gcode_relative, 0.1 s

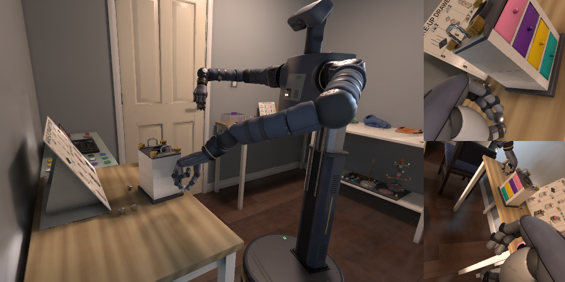R 420 -430 267, 0 1 -100, 34 94 1, 29, tips 15 25 124, 24 69 125, 6 69 125, -10 40 66, -22 40 59. L 627 185 83, 21 7 -97, -91 39 -17, 11, tips 15 -33 124, 24 -61 125, 6 -58 125, -10 -43 56, -22 -42 51. Base. Camera 744 903 437, -27 -93 -26, -96 27 3

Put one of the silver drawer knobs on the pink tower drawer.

T1 G91 G1 X0.0 Y0.0 Z0.0 A0.0 B0.0 C0.0 S29.1
T2 G91 G1 X-14.4 Y0.7 Z4.3 A3.3 B-2.1 C-1.9 S0.0
